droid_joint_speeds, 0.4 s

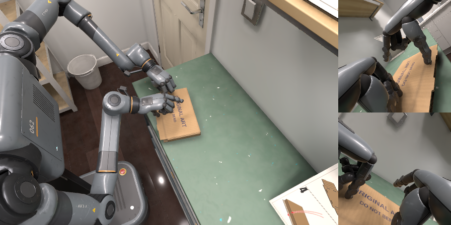R joints 14 7 -61 104 -52 -88 74, 491 33 71, 52 -12 -85, 82 -21 53, 69, tips 17 -11 121, 29 105 124, 6 44 75, -13 40 67. L joints 66 80 -103 116 44 17 24, 516 120 41, 22 -42 -88, -37 80 -47, 0, tips 23 -44 81, 23 -45 123, 6 -44 75, -13 -40 67. Torso joints 654. Base. Camera 368 -411 756, 14 53 -84, 93 -36 -6

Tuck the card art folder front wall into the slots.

[-0.03, 0.00, -0.03, 0.02, -0.03, -0.02, 0.01, 0.31, 0.000, 0.000, 0.000, 0.000, 0.000, 0.000, 0.000, 0.000, 0.000, 0.000, 0.000, 0.000, 0.00, 0.00, 0.00, 0.00, 0.00, 0.00, 0.00, 1.00, 0.000, 0.000, 0.000, 0.000, 0.000, 0.000, 0.000, 0.000, 0.000, 0.000, 0.000, 0.000, 0.000, 0.000, 0.000, 0.000]
